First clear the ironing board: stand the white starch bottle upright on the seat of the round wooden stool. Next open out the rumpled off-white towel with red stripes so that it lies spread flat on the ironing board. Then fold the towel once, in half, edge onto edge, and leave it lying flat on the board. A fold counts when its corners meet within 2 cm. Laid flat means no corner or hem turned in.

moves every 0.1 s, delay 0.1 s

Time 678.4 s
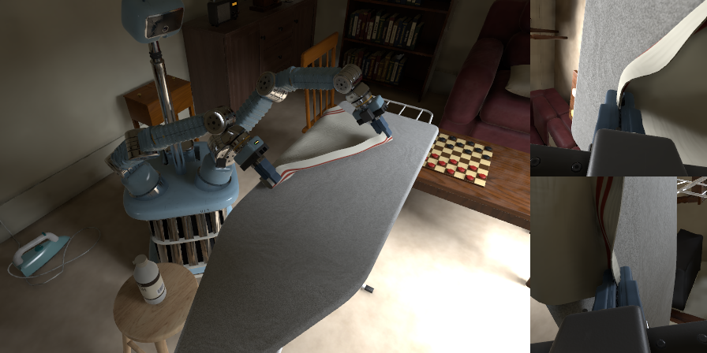C542 R508658418568559456550419468007e400658466 L603658473562571466438571534006e509647540

hold
R499500500
hold
hold
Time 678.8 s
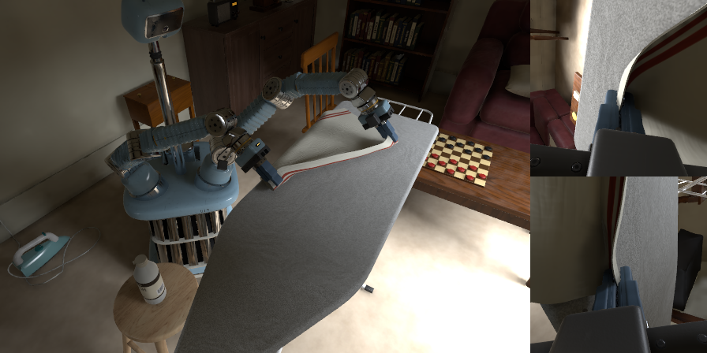C542 R509658418568559456549419468006e400658466 L605658472562571466438571533006e511648538

L499499500
hold
hold
hold
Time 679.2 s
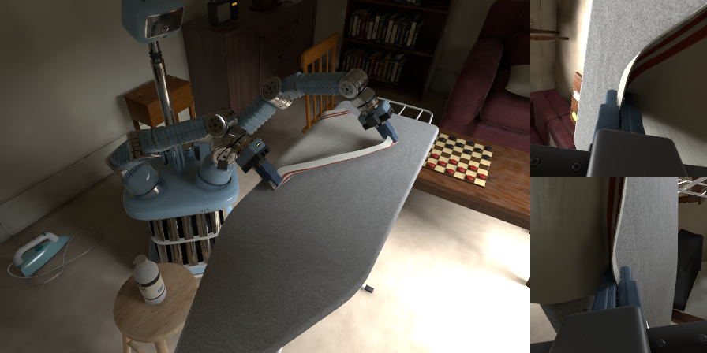C542 R509658418568559456549419468006e400658466 L605659471562571466438571533006e511648538

hold
hold
hold
hold
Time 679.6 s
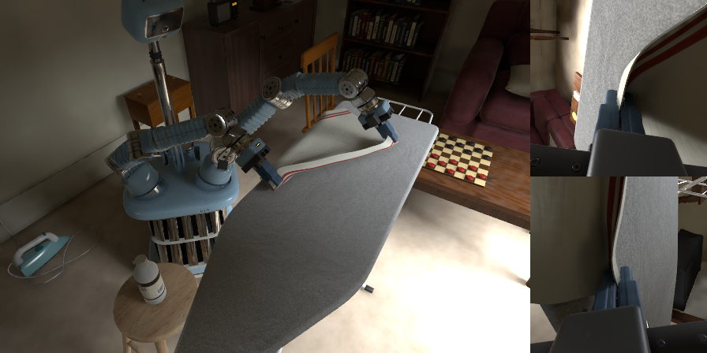C542 R509658418568559456549419468006e401658466 L605658471562571466438571533006e511648538

hold
hold
hold
hold
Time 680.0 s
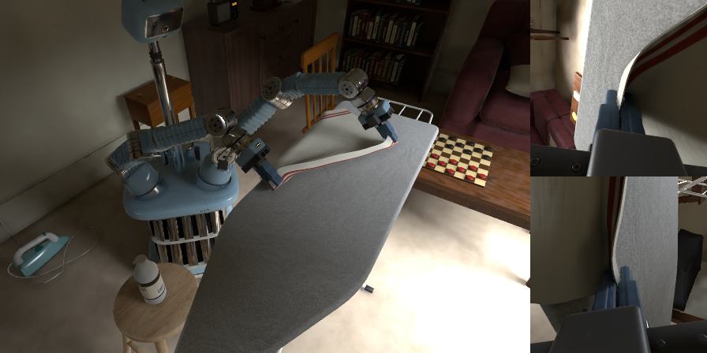C542 R509658418568559456549419468006e401658466 L605658471562571466438571533006e511648538

hold
hold
hold
hold
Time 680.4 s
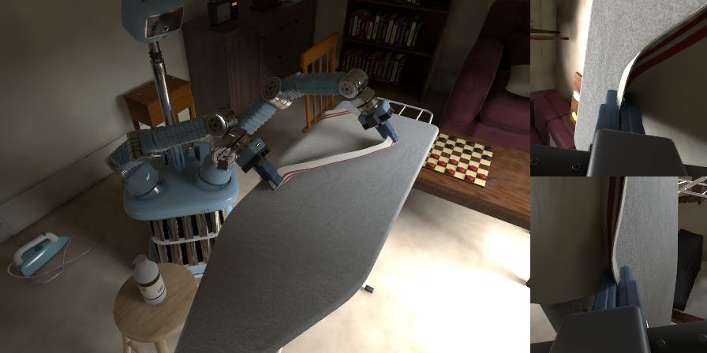C542 R509658418568559456549419468006e401658466 L605658471562571466438571533006e511648538

hold
hold
hold
hold
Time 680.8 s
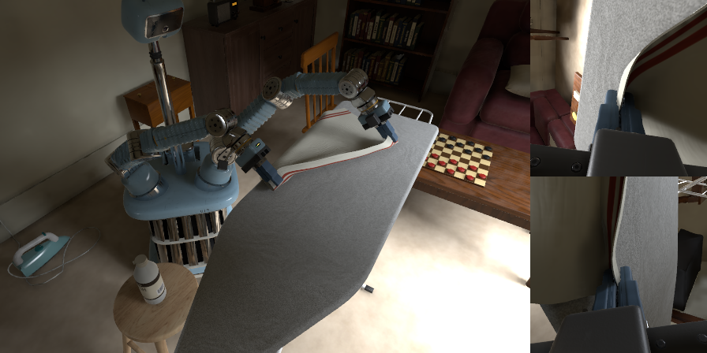C542 R509658418568559456549419468006e401658466 L605658471562571466438571533006e511648538

hold
hold
hold
hold
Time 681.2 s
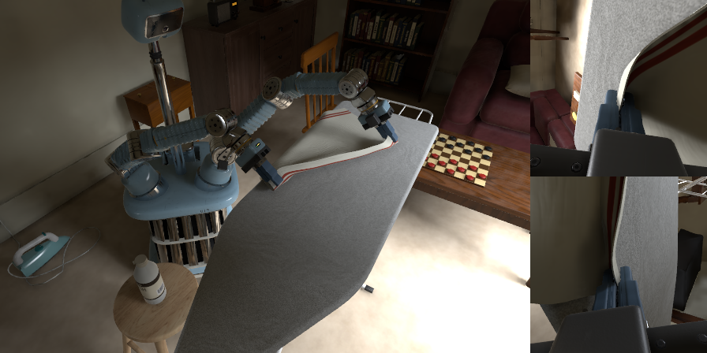C542 R509658418568559456549419468006e401658466 L605658471562571466438571533006e511648538

hold
hold
hold
hold
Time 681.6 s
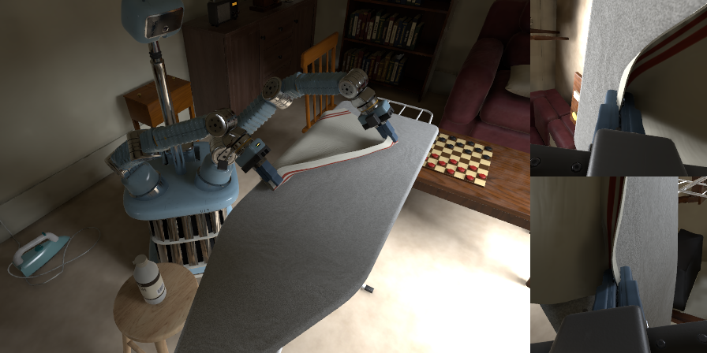C542 R509658418568559456549419468006e401658466 L605658471562571466438571533006e511648538

R499500500499500500520 L500498501500499500520
R499499500
R500497500499500498500 L500496500500500500500
R501495500499500497500 L501494499
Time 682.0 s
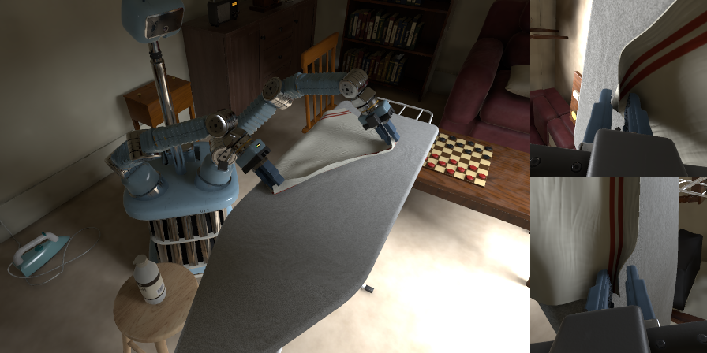C542 R509658418568558456549419468026e400658466 L605658471562571467438571533026e511649537

R504496497498500497500 L505494497
R507496494497500497500 L508496495
R511497492496499494500 L512497493
R513498490495499492500 L514498492
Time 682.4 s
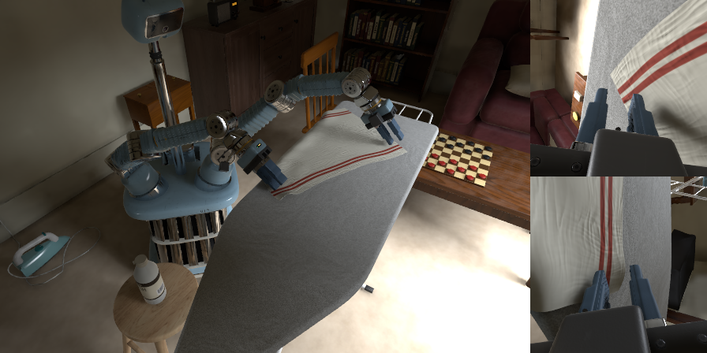C542 R512657416570554454546416471026e401659465 L608657470562571467437571533026e515652532

R513498489495500492500 L515498491499500497500
R512497490495500493500 L514497492497499494500
R508492494496500494500 L509492495496499492500
R502486498497500495500 L503486499497499493500
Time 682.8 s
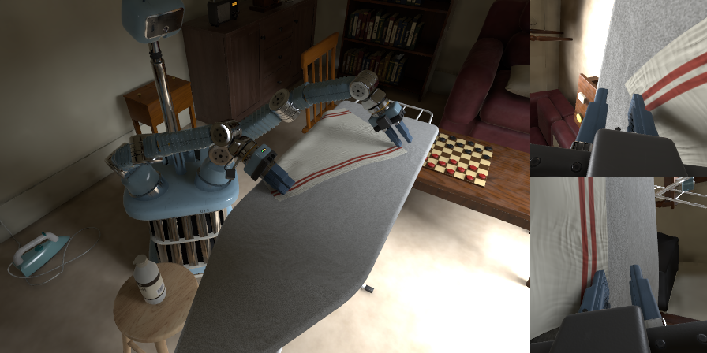C542 R517657412576544452537410476026e403662464 L614657466565567465440574531026e517655528

R493476506 L492475504498500495500
R484467514 L482467510
R474463521 L471463517
R469467523e469477500 L467467521
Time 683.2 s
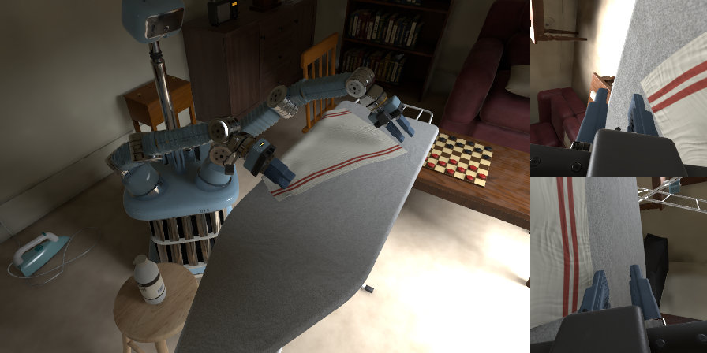C542 R513646416577541451534409478026e398656466 L608646469569563464445578530026e513650532

R476480516e477486498 L476479516
hold
R499498501 L499499501
hold
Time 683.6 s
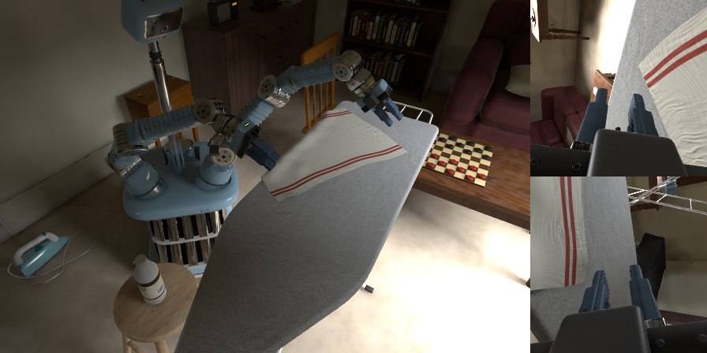C542 R507641419577541451534409478026e392652465 L603641473569563464445578530026e508646536

hold
hold
R490500504 L487496497498498503500
R480501508499500499500 L474493493497496506500
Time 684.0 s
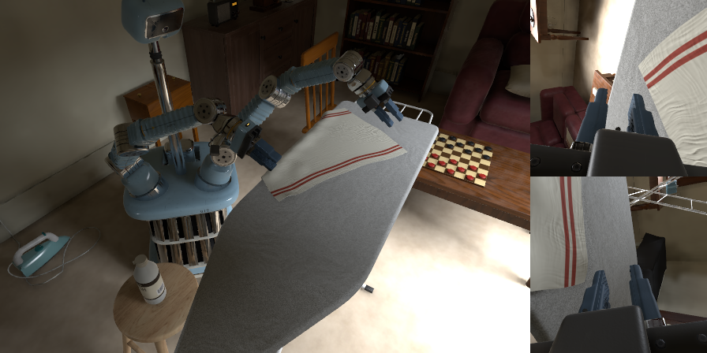C542 R507641419577541451534409478026e390652465 L603641473569563464444578530026e507645535

R468502511 L459489489495494509500
R462503514499500499500 L452488486494493511500
R458504516499500499500 L447488484493493513500
R456505517499500499500 L446488483493493513500
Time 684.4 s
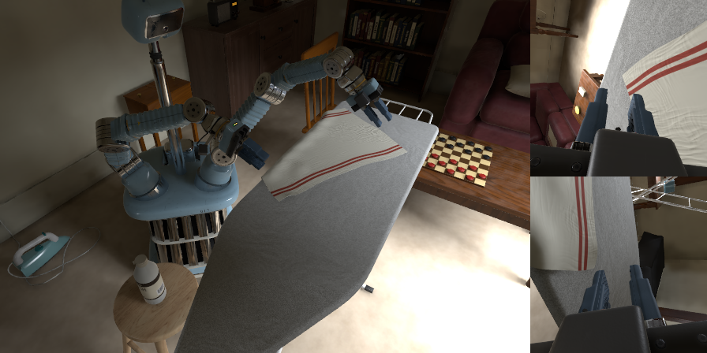C542 R493643424578538450532408479026e371644465 L585637466563570465431571517026e501640534

R456505517499500499500e449484512 L445488483493493514500
R457505517500500499500e452486516 L446488484494492513500
R457505517500500499500e454486521 L446488484494492513500
R456504518499500499500e455486529 L446487483493492513500
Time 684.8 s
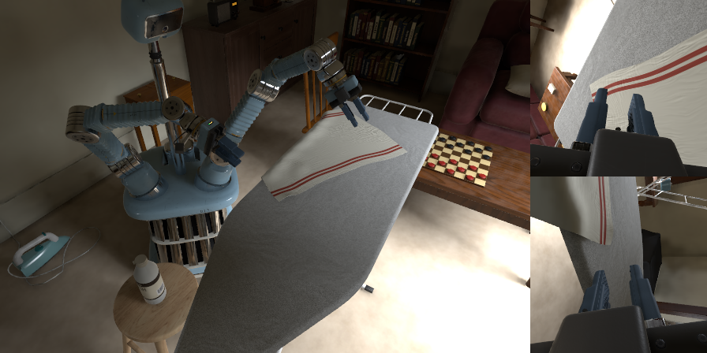C542 R475645430578536449530407480026e351638471 L564633459554576464419559503026e495637531

R458504517499500499500 L447487483493493513500
R462504515499500499500 L450489484493494513500
R469503512 L459491487495495510500
R477501509 L469492491496496508500
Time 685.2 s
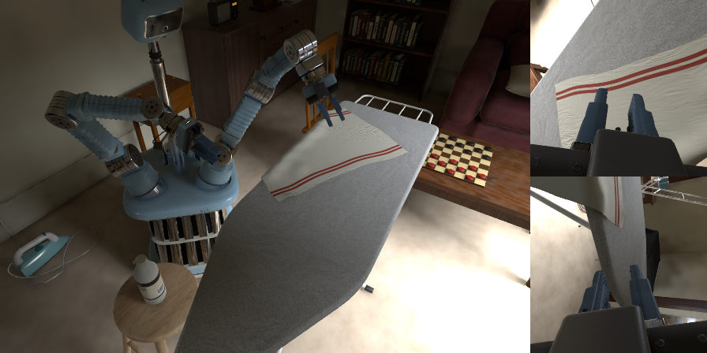C542 R462647435579534449529406481026e337633485 L547629453545580461411546492026e494637527

R487500506 L482495495
R495499502500500500500 L493497498499499502500
L498498501
hold
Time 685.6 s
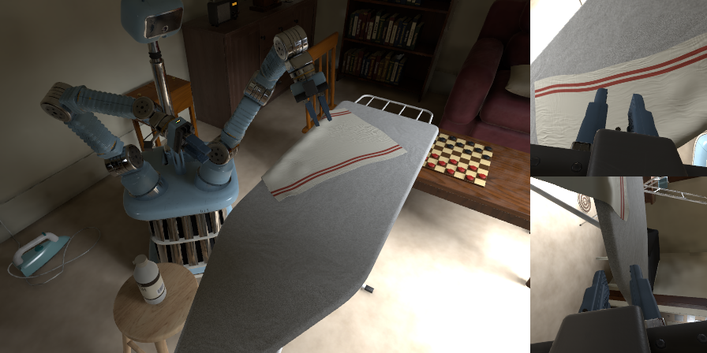C542 R457648436579534449529406481026e334632489 L541628450542582461409540488026e494637525

hold
hold
L495501495500503496500
L490504488501507492500
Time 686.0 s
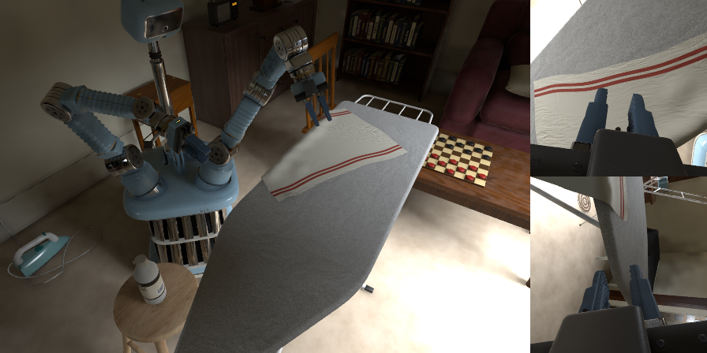C542 R457648436579534449529406481026e334632489 L541628450542582461409541488026e494637526

L484508481501511488500e481489517
L480510477501513487500e471485517
R498499501 L478512474502514485500e462483514
L477512473502515485500e462485508
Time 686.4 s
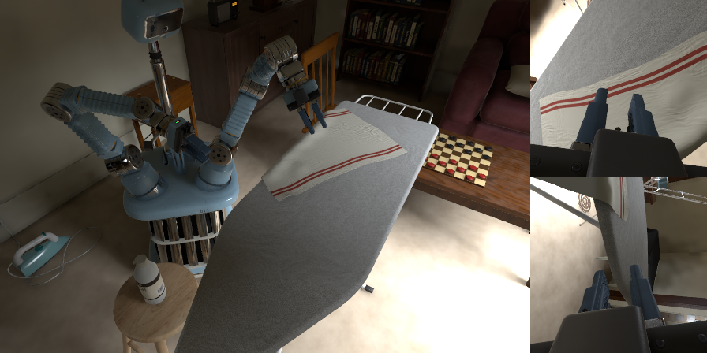C542 R458648436579534449529406481026e334632489 L535632442548576456416554501026e484631532

L478512473501515485500e468490505
L478511474501515485500
L478511474501515484500
L478511473501515484500
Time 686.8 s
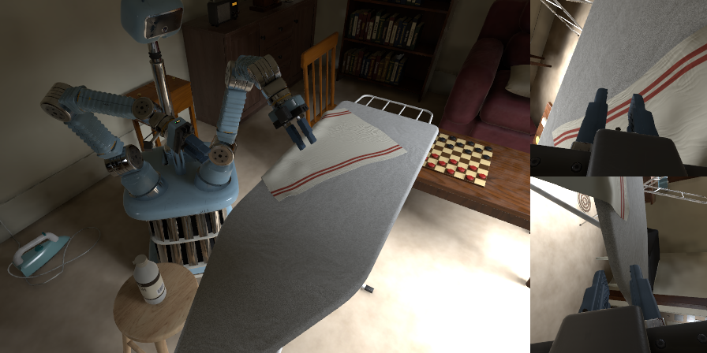C542 R457648436579534449529406481026e334632489 L527638431554567448431570519026e473628533

L477511473501515485500
L477511473501515485500e501500499
L476512473502515484500
L477514474501514485500
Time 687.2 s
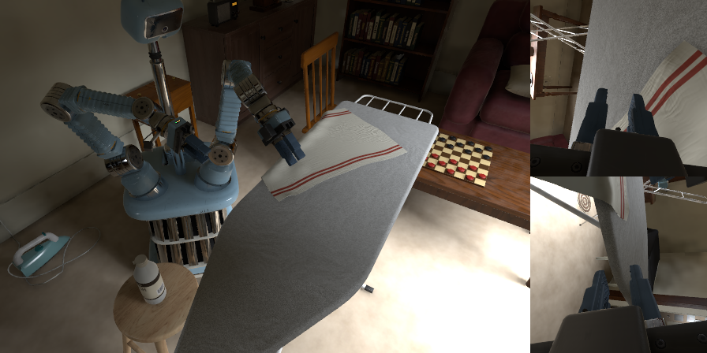C542 R457648436579534449529406481026e334632489 L518643419555555438455583534026e472628533

L483523481501511489500
L490531489500507493500
L495529496e495498500
L498522498500501499500e498499499
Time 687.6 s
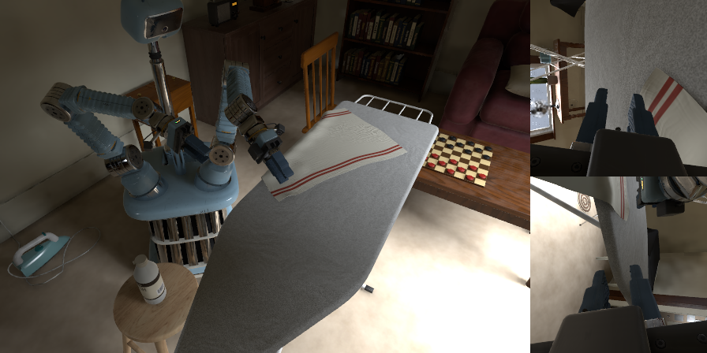C542 R457648436579534449529406481026e334632489 L513653413554550432469587539026e470628532

R500498501 L504514496
L509509492
L515503487
L521503482
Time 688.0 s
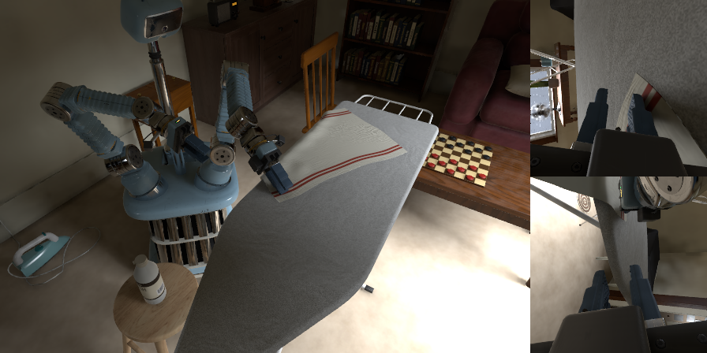C542 R457648437579534448529406482026e334632489 L516658410554549432469587539025e471628529

L525503478
L527503477
L528504477
L528504477
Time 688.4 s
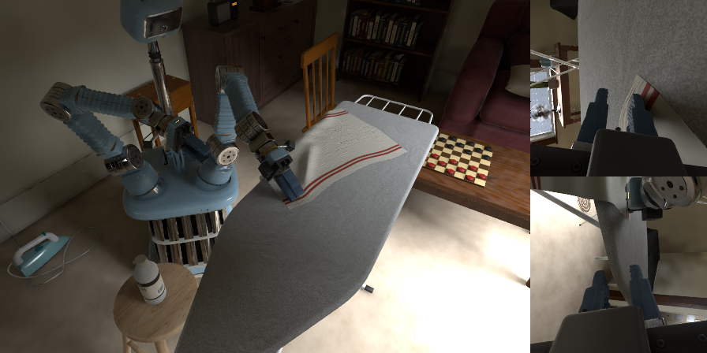C542 R457648437579534449529406481026e334632489 L523658403554550432469587539025e468629517

L528503477
L529503478
L530503479
L530503481
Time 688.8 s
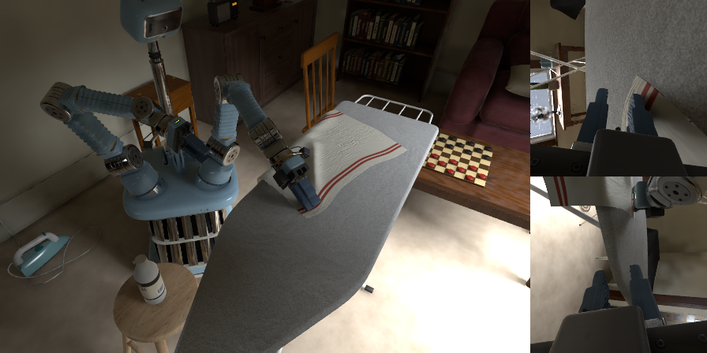C542 R457648437579534449529406481026e334632489 L535658394554550432469587539025e471633506

L531503482
L531503482
L531503482
L530503482
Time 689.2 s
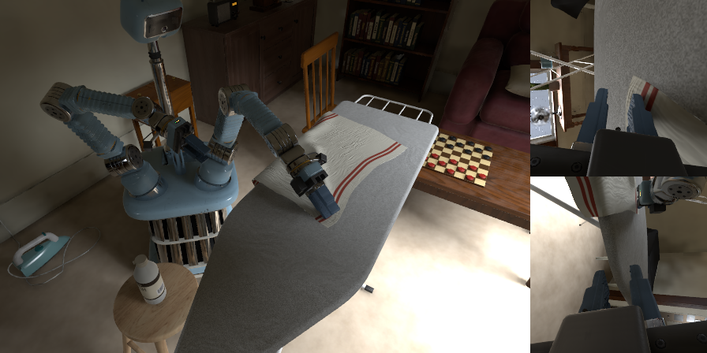C542 R457648436579534449529406481026e334632489 L546658387554550432469587539025e476638496

L530503482
L530501482
L522487489498500499500
L513471498497500498500
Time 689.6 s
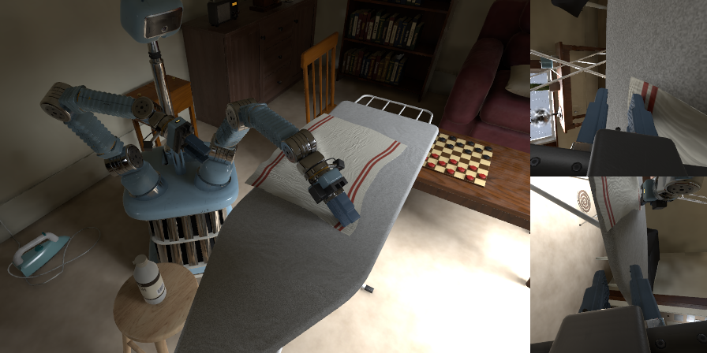C542 R457648436579534449529406481026e334632489 L556658381554550432469587539026e484648487

L505462520498499499500
L504467542501497501500
L506475557504496503500
L506481559505495504500
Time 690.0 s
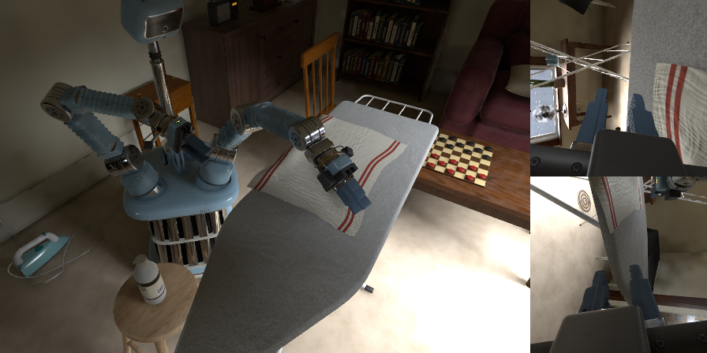C542 R457648437579534449529406481026e334632489 L559646391556549433468587537026e484642495

L506484560506495505500
L506485560506495505500
L507484561506495505500
L506485558506495505500
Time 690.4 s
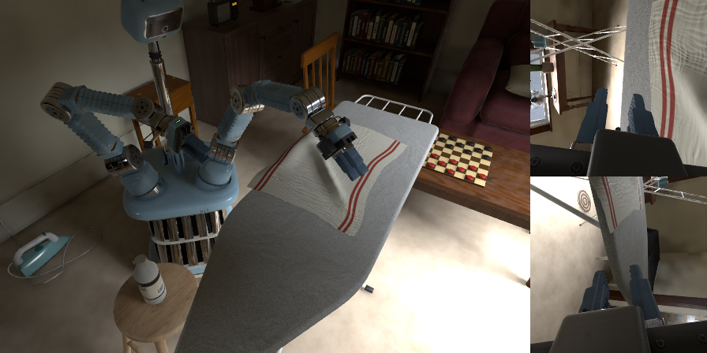C542 R457648436579534449529406481026e334632489 L561640414556557441460582541026e484635511

L505487551505496504500
L503489539504497503500
L501493523
L499496509501499501500
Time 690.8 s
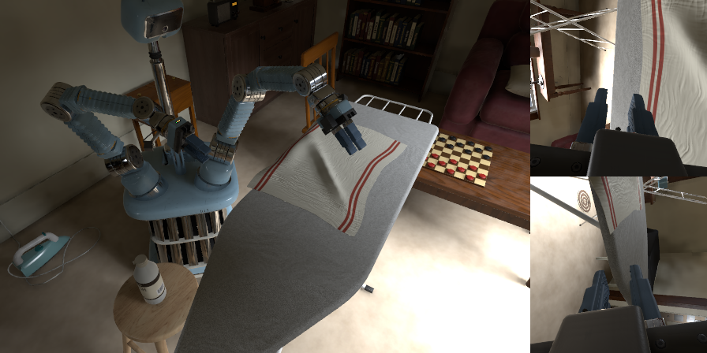C542 R457648437579534449529406481026e334632489 L563636432556563447454577544026e484633520

L499498502
hold
L499498501
L504501501500499500500
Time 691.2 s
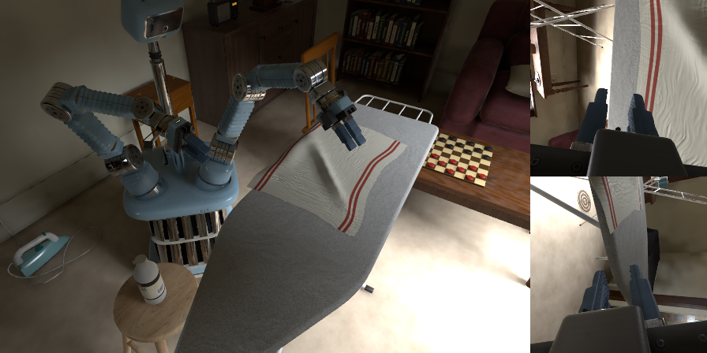C542 R457648436579534449529406481026e334632489 L563636433556564447453577544026e485633520

L515508500500497500500
L529517499500494500500
L540526498501492500500
L539532498500492500500
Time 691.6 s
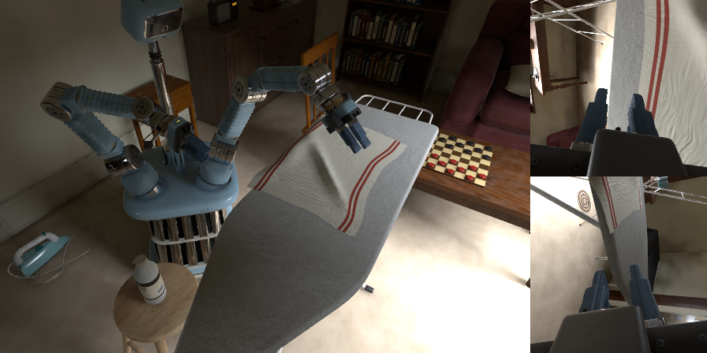C542 R457648436579534449529406481026e334632489 L571641433558564450451577541026e487635514

L526536499500495500500
L510534501e497498503
L501526501500499499500e495496505
L501517500
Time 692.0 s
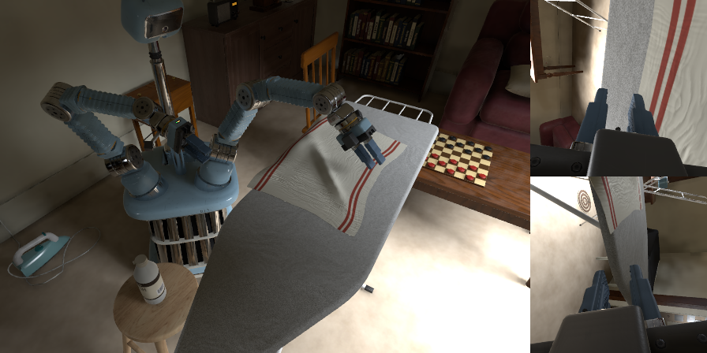C542 R457648437579534449529406481026e334632489 L580655432561565454448576539026e487636513

L508510498
L516506495
L524503492
L527499490500500500500
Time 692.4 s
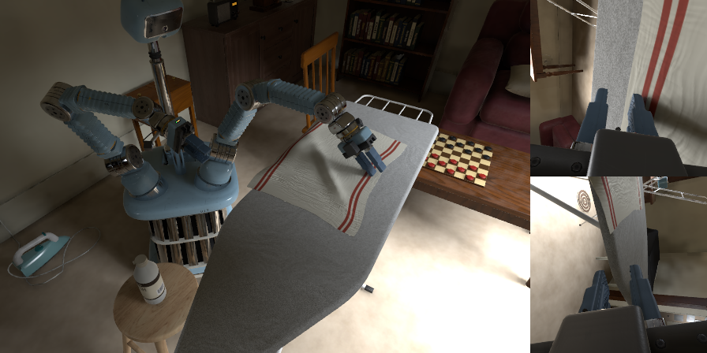C542 R457648437579534449529406481026e334632489 L584658431562564454449577538026e490639508

L524490491499500499500
L514479500498500497500
L499466516497500496500
L486463534498499497500
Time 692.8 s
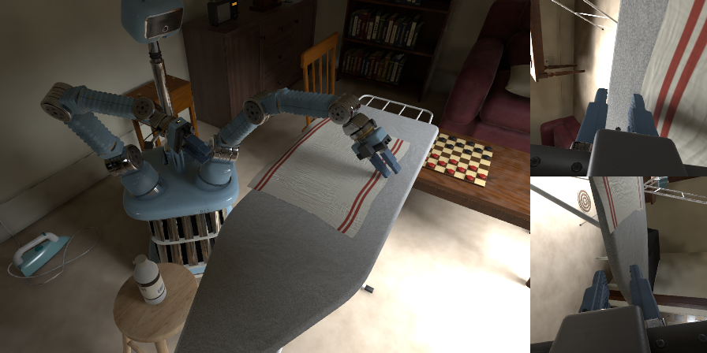C542 R458648436579534449529406481026e334632489 L592654429563563454450578537026e494643504

L479471546
L477481552500499500500
L476485555500498500500
L476486555
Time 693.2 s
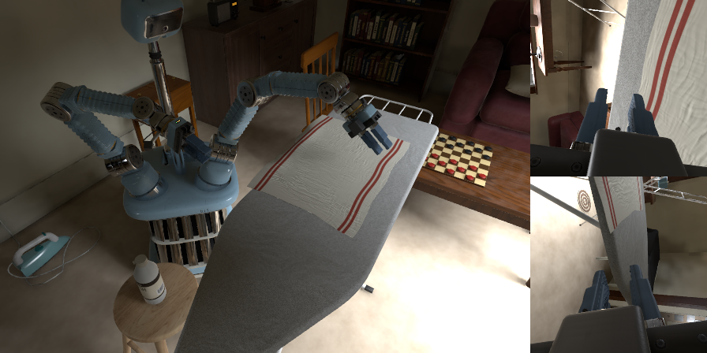C542 R457648436579534449529406481026e334632489 L584644447565560454451580536026e487633527

L475486556500498501500
L476486556
L475485555501498501500
L475484556
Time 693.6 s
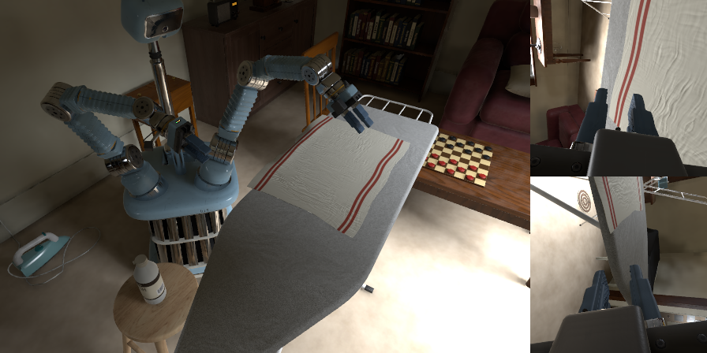C542 R458648437579534449529406481026e334632489 L574640468566560455450580534026e487635553

L475484556501498501500
L478486550
L482488541
L487491528
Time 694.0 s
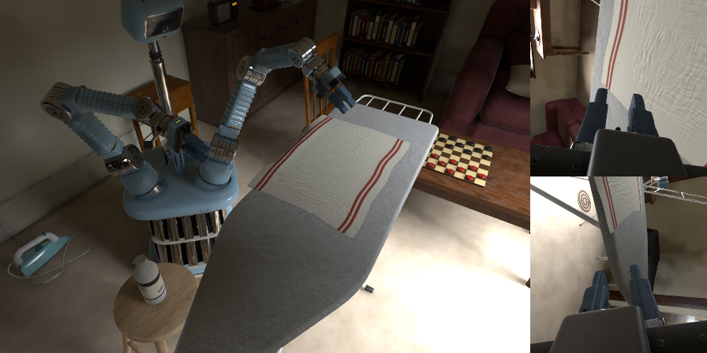C542 R457648437579534449529406481026e334632489 L565635488566561456449579534026e484639569

L493495515501499500500
L497497505
hold
hold
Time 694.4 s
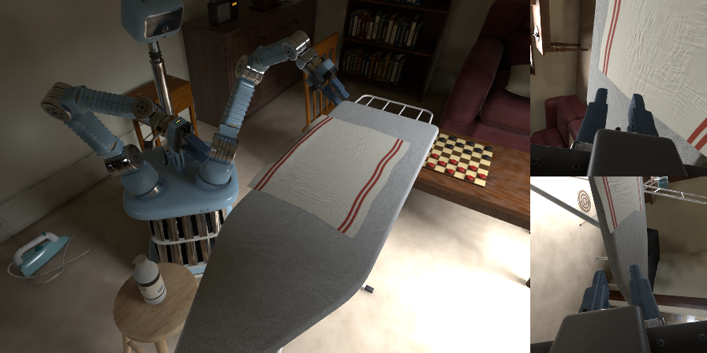C542 R457648436579534449529406481026e334632489 L563633493566561457449579534026e483640572

hold
hold
L498500487499501500500
L498502471499502500500
L497504454499503499500
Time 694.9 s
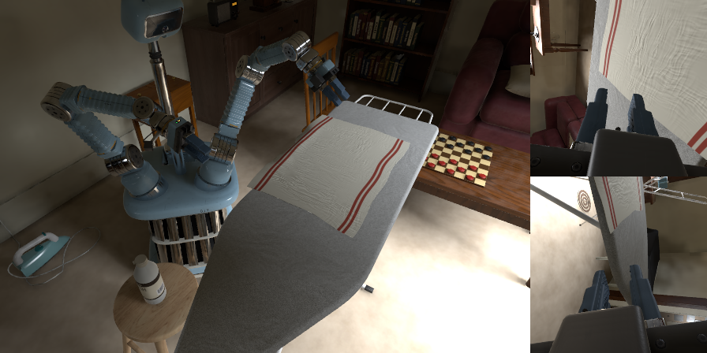C542 R457648437579534449529406481026e334632489 L563634488566561456449579534026e484639569

L497505446499504498500
L497506442498505498500
L497506441498505499500
L497506441498504499500
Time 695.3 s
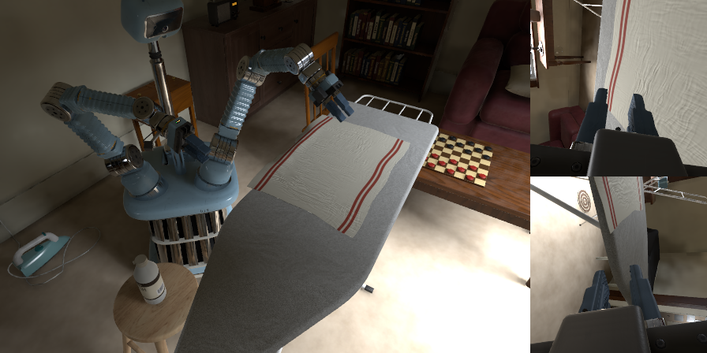C542 R457648436579534449529406481026e335632489 L563637466564560452452580536026e486635555

L497505440498504498500
L497505440498505498500
L497506440498505498500
L497506440498505498500
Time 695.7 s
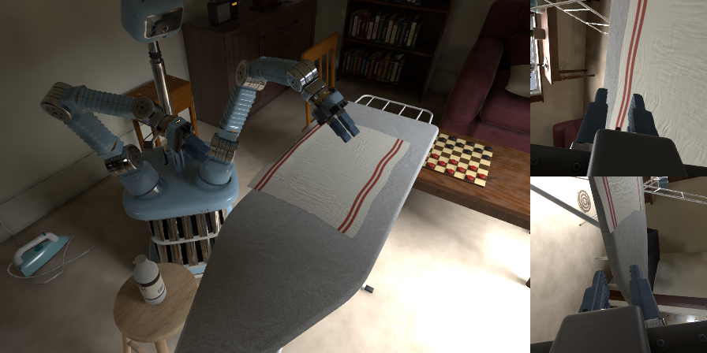C542 R457648436579534449529406481026e334632489 L563641439562557446456582537026e486632537

L497506440498504498500
L497506440498504498500
L497506439498505498500
L497506440498505498500
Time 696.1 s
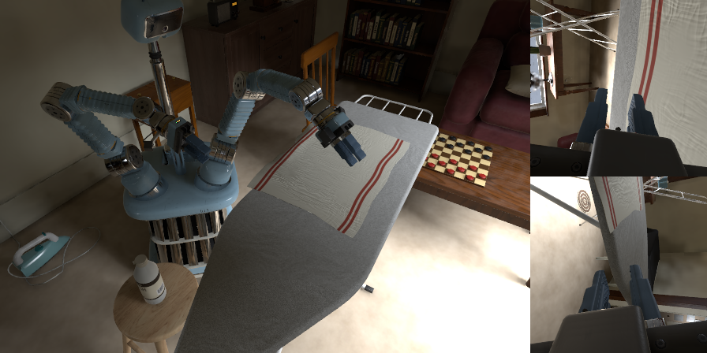C542 R457648436579534449529406481026e334632489 L563643418560555442460583538026e485634516

L498507443498505498500
L498517453
L498525468499503499500
L498527484
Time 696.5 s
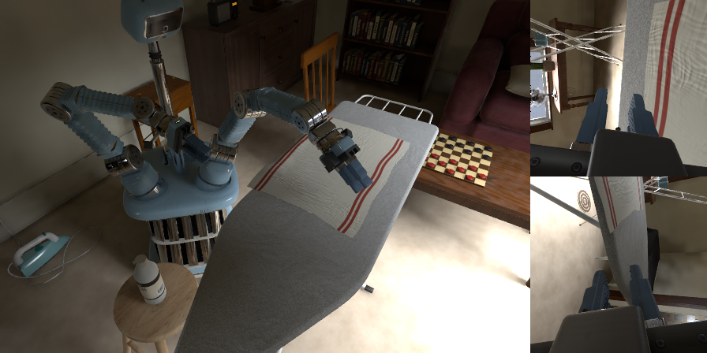C542 R457648436579534449529406481026e334632489 L563650399558554439463584539026e486641500

L499522495
L501516499
L505511497
L511506493
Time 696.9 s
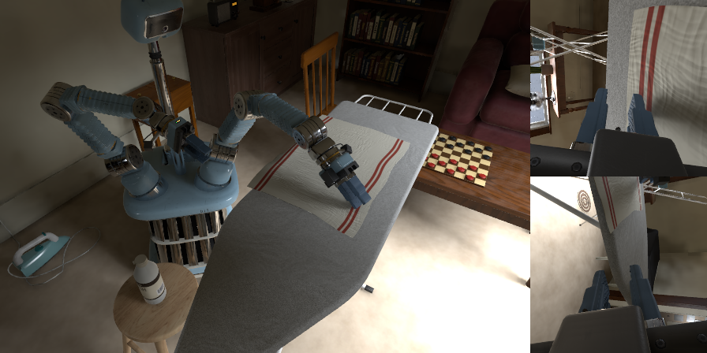C542 R457648437579534449529406481026e334632489 L563658397558553438463585539026e487641500

L516502489
L520500487500500500500
L519496488499500499500
L515481496497499497500
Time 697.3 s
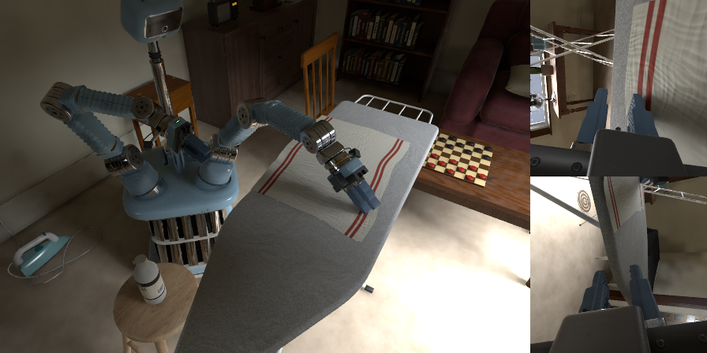C542 R457648436579534449529406481026e334632489 L571658393558553438464585538026e491647493

L511466508495498496500
L514467528496496497500
L521481545499494500500
L526493554502493503500
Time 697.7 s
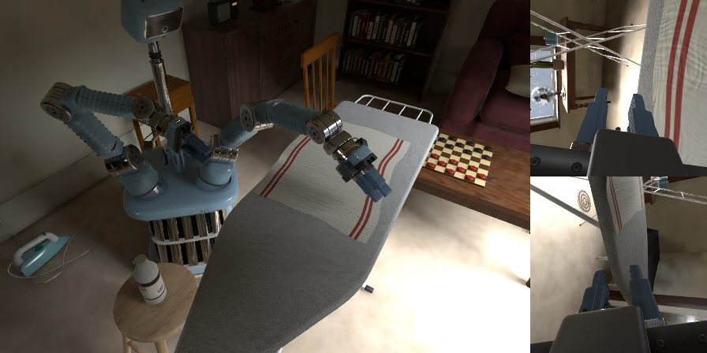C542 R457648437579534449529406481026e334632489 L576648402562549439465587533026e492645497

L527495556503492504500
L528496557503492504500
L527497557503492503500
L527496555503492503500
